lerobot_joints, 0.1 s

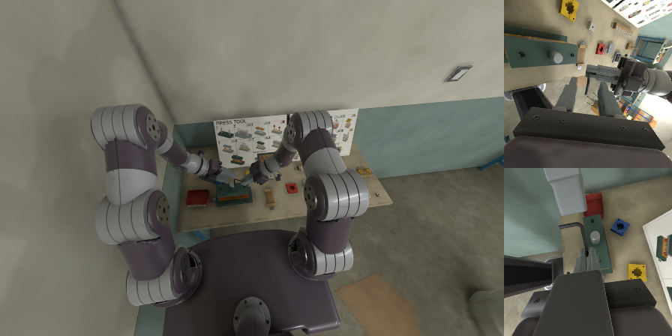R joints 0 28 43 92 75 48 -158, 410 -29 200, 1 72 -70, 100 0 0, 5. L joints 1 33 14 115 72 48 115, 408 37 257, 0 -70 -71, -1 -71 70, 40. Torso joints 864. Camera 14 -10 889, 56 -8 -82, -14 -99 0
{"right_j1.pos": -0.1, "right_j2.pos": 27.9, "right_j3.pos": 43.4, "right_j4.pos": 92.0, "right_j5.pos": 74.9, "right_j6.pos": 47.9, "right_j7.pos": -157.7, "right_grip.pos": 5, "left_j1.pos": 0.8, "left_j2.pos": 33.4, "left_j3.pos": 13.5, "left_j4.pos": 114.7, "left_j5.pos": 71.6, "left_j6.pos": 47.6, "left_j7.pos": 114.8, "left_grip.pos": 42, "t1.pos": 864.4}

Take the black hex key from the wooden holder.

{"right_j1.pos": -0.1, "right_j2.pos": 28.0, "right_j3.pos": 43.3, "right_j4.pos": 92.0, "right_j5.pos": 74.9, "right_j6.pos": 47.9, "right_j7.pos": -157.7, "right_grip.pos": 0, "left_j1.pos": 0.3, "left_j2.pos": 33.8, "left_j3.pos": 13.8, "left_j4.pos": 114.4, "left_j5.pos": 72.3, "left_j6.pos": 47.3, "left_j7.pos": 114.5, "left_grip.pos": 42, "t1.pos": 864.3}
